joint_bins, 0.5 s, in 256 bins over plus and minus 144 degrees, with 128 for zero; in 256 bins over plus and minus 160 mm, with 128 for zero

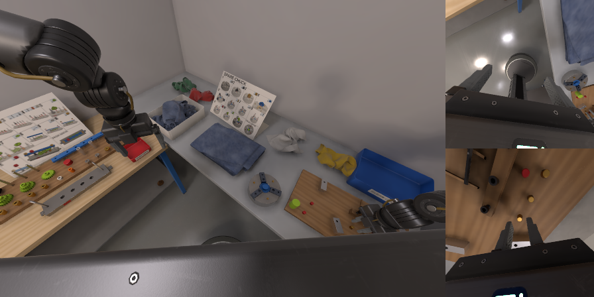R joints 71 91 -127 107 -35 -14 8, 206 -584 60, 0 0 -100, -100 -2 0, 29. L joints 129 32 -126 128 -60 18 -167, 431 238 369, 0 0 -100, 22 -97 0, 110. Torso joints 923. Base. Camera 124 -4 760, 60 -3 -80, -6 -100 0

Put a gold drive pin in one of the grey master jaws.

125 124 126 125 133 128 129 67 128 128 128 128 128 128 128 255 128 128 128 128
